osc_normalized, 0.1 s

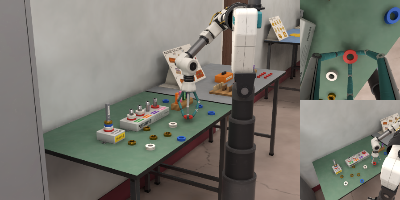R 263 -378 31, 1 0 -100, -87 50 -1, 46, tips 0 -29 199, 26 15 199, -25 15 199. Base. Camera 181 1844 795, 13 -95 -29, -99 -13 -2

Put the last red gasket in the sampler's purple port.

[0.118, -0.009, 0.079, 0.000, 0.000, 0.000, 0.64, 0.000, 0.000, 0.000, 0.000, 0.000, 0.000, 0.000, 0.000, 0.000, 0.000, 0.000, 0.000]
